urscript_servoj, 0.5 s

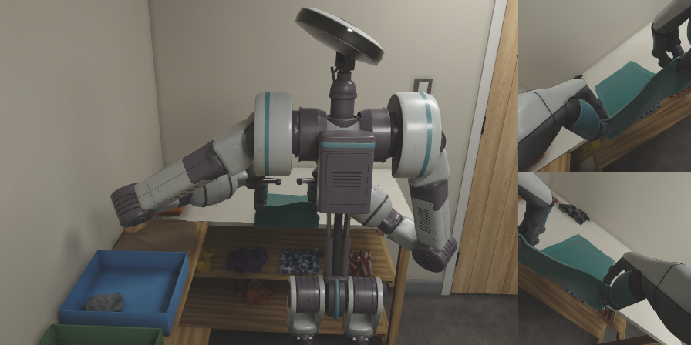R joints 21 20 -51 131 -9 -95 49, 450 28 912, 8 0 -100, 99 7 8, 0, tips 25 59 151, 30 78 152, 5 61 155. L joints 10 61 -33 138 14 -69 57, 447 240 912, 7 1 -100, -99 7 -7, 0, tips 22 -47 154, 31 -63 155, 5 -58 153. Torso joints 561. Base. Camera -1253 176 1815, 91 4 -41, 4 -100 0
servoj([0.3618, 0.3535, -0.8827, 2.2833, -0.1603, -1.6640, 0.8466]) # right
rq_move(255) # right
set_thumb([0.025, 0.059, 0.151]) # right
set_index([0.030, 0.078, 0.152]) # right
set_middle([0.005, 0.061, 0.155]) # right
servoj([0.1788, 1.0602, -0.5820, 2.4063, 0.2491, -1.2072, 0.9938]) # left
rq_move(255) # left
set_thumb([0.022, -0.047, 0.154]) # left
set_index([0.031, -0.063, 0.155]) # left
set_middle([0.005, -0.058, 0.153]) # left
set_torso([0.561])
set_base([0.000, 0.000, 0.0000])

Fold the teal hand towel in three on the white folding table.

servoj([0.5081, 0.2535, -0.7259, 2.0627, 0.1480, -1.7806, 0.7423]) # right
set_thumb([0.025, 0.085, 0.138]) # right
set_index([0.030, 0.066, 0.148]) # right
set_middle([0.007, 0.049, 0.148]) # right
servoj([0.4773, 0.9179, -0.6297, 2.1656, 0.6316, -1.4029, 0.7807]) # left
set_thumb([0.026, -0.082, 0.139]) # left
set_index([0.028, -0.039, 0.144]) # left
set_middle([0.007, -0.050, 0.148]) # left
